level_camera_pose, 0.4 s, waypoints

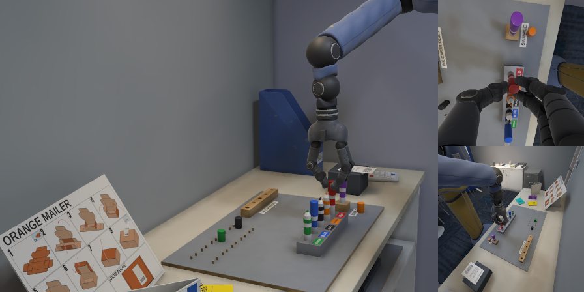R 299 467 1531, 5 100 -5, 89 -7 -46, 7, tips 0 -14 176, 15 16 177, -15 14 178. Base. Camera 603, -1 23 97, 100 3 0
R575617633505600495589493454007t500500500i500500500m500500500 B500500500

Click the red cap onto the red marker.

R575619633505600495589493454000t500499500i500501500m500501500
